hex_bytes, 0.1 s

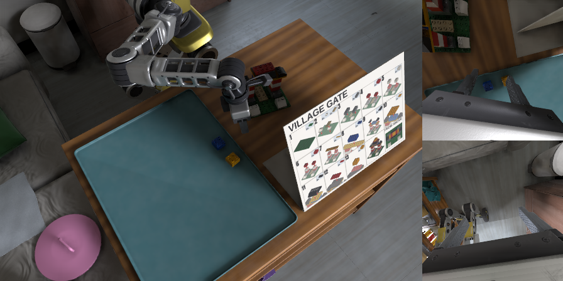R -697 848 1260, 0 100 0, -56 0 83, 110. L 59 824 553, 17 98 3, 11 1 -99, 62. Base. Camera 1735, -4 86 51, 100 4 0

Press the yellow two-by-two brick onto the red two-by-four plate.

80080080080080080000078488887883279F6A7709800800800
